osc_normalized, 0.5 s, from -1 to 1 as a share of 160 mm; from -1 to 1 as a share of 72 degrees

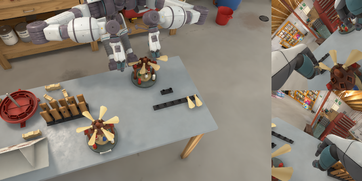R 655 -204 272, 4 -1 -100, 96 -27 4, 7, tips 21 39 154, 23 78 155, 9 54 93. L 662 33 263, 10 12 -99, -97 25 -7, 0, tips 21 -45 153, 26 -71 155, 9 -55 79. Base. Camera 1475 -479 1299, -50 23 -83, 42 91 0

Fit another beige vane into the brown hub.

[0.000, 0.000, 0.000, 0.000, 0.000, 0.000, 0.89, 0.000, 0.000, 0.000, 0.000, 0.000, 0.000, 0.000, 0.000, 0.000, -0.252, -0.048, -0.152, 0.005, 0.006, 0.181, 1.00, 0.000, 0.000, 0.000, 0.000, 0.000, 0.000, 0.000, 0.000, 0.000, 0.000, 0.000, 0.000]
